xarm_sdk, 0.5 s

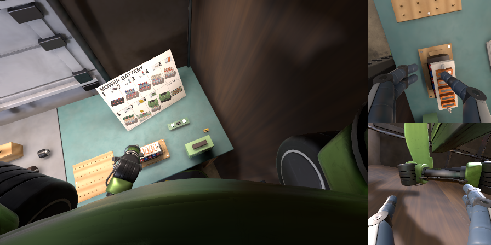R -3 -228 1275, -13 -2 99, -99 3 -13, 126, tips 0 -75 146, 12 74 147, -12 74 147. L 244 200 972, 4 8 -100, 100 -1 3, 44, tips 0 30 146, 12 -31 147, -12 -30 146. Base. Head -7 68. Camera 82 -8 1794, 37 -4 -93, -12 -99 0
right.set_servo_cartesian([-3.2, -228.0, 1274.7, -7.6, -1.3, 88.7])
right.set_gripper_position(850)
right.move_thumb(0.0, -74.9, 145.6)
right.move_index(11.5, 73.7, 146.7)
right.move_middle(-11.5, 73.7, 146.7)
left.set_servo_cartesian([243.9, 200.1, 971.8, 178.0, -4.7, 89.4])
left.set_gripper_position(297)
left.move_thumb(0.0, 30.4, 145.6)
left.move_index(11.5, -30.9, 146.8)
left.move_middle(-11.5, -30.5, 146.2)
base.move(0.0, 0.0, 0.0)
head.move(-6.9, 68.2)

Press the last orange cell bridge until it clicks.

right.set_servo_cartesian([-1.8, -226.4, 1275.2, -7.6, -1.3, 88.7])
right.move_thumb(0.0, -74.8, 145.6)
right.move_index(11.5, 73.6, 146.8)
right.move_middle(-11.5, 73.6, 146.8)
left.set_servo_cartesian([247.6, 186.1, 998.5, 179.7, -0.4, 94.4])
left.set_gripper_position(161)
left.move_thumb(0.0, 20.9, 144.6)
left.move_index(11.5, -21.8, 145.9)
left.move_middle(-11.5, -22.2, 145.8)
head.move(-7.0, 68.2)
